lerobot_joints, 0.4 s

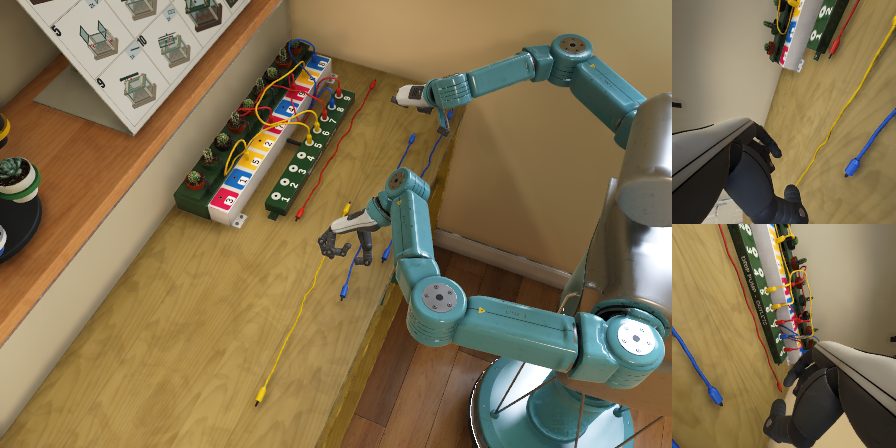R joints 101 47 -93 94 41 -81 39, 636 -349 929, 2 -55 -84, 100 4 0, 11, tips 18 28 106, 18 66 108, 7 43 74. L joints 101 15 -94 82 45 -103 61, 615 157 928, -9 54 -84, -99 -16 0, 26, tips 16 -18 107, 16 -75 108, 7 -43 74. Torso joints 224. Base. Camera 352 797 2035, 23 -53 -81, -91 -40 0
{"right_j1.pos": 101.0, "right_j2.pos": 47.4, "right_j3.pos": -92.9, "right_j4.pos": 94.2, "right_j5.pos": 41.3, "right_j6.pos": -80.8, "right_j7.pos": 39.1, "right_grip.pos": 12, "right_thumb_x.pos": 17.8, "right_thumb_y.pos": 28.4, "right_thumb_z.pos": 106.3, "right_index_x.pos": 17.5, "right_index_y.pos": 65.8, "right_index_z.pos": 107.6, "right_middle_x.pos": 6.6, "right_middle_y.pos": 43.3, "right_middle_z.pos": 74.5, "left_j1.pos": 101.3, "left_j2.pos": 15.1, "left_j3.pos": -93.6, "left_j4.pos": 81.7, "left_j5.pos": 45.1, "left_j6.pos": -103.4, "left_j7.pos": 60.5, "left_grip.pos": 28, "left_thumb_x.pos": 16.0, "left_thumb_y.pos": -18.0, "left_thumb_z.pos": 106.8, "left_index_x.pos": 16.2, "left_index_y.pos": -75.4, "left_index_z.pos": 107.6, "left_middle_x.pos": 6.6, "left_middle_y.pos": -43.3, "left_middle_z.pos": 73.6, "t1.pos": 223.9, "forward.pos": 0.0, "left.pos": 0.0, "turn_left.pos": 0.0}

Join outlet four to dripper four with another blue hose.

{"right_j1.pos": 92.8, "right_j2.pos": 47.0, "right_j3.pos": -96.2, "right_j4.pos": 92.3, "right_j5.pos": 33.8, "right_j6.pos": -74.5, "right_j7.pos": 45.7, "right_grip.pos": 12, "right_thumb_x.pos": 17.8, "right_thumb_y.pos": 28.3, "right_thumb_z.pos": 106.3, "right_index_x.pos": 17.5, "right_index_y.pos": 65.9, "right_index_z.pos": 107.6, "right_middle_x.pos": 6.5, "right_middle_y.pos": 44.1, "right_middle_z.pos": 74.6, "left_j1.pos": 93.9, "left_j2.pos": 14.1, "left_j3.pos": -97.9, "left_j4.pos": 79.4, "left_j5.pos": 40.0, "left_j6.pos": -97.5, "left_j7.pos": 64.8, "left_grip.pos": 17, "left_thumb_x.pos": 17.0, "left_thumb_y.pos": -23.3, "left_thumb_z.pos": 105.9, "left_index_x.pos": 17.0, "left_index_y.pos": -66.2, "left_index_z.pos": 107.6, "left_middle_x.pos": 6.7, "left_middle_y.pos": -43.3, "left_middle_z.pos": 73.7, "t1.pos": 223.5, "forward.pos": 0.0, "left.pos": 0.0, "turn_left.pos": 0.0}
